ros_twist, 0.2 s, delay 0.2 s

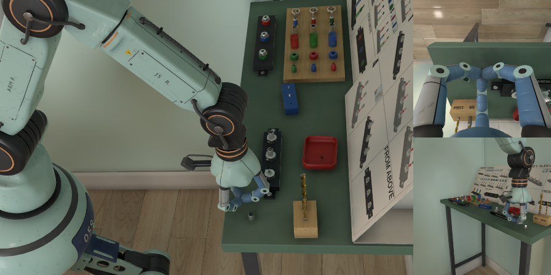R 420 -53 22, 1 0 -100, 53 85 1, 1, tips 0 -9 132, 7 4 132, -7 4 132. Camera 552 -797 958, -16 70 -70, 99 8 -15

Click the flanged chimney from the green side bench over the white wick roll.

twist: {linear: {x: 0.065, y: 0.081, z: 0.072}, angular: {x: 0.00, y: 0.00, z: 0.00}}
gripper: {position: 0.000}
thumb: {thumb_x: 0.000, thumb_y: 0.013, thumb_z: -0.007}
index: {index_x: -0.011, index_y: -0.005, index_z: -0.005}
middle: {middle_x: 0.005, middle_y: 0.000, middle_z: -0.005}
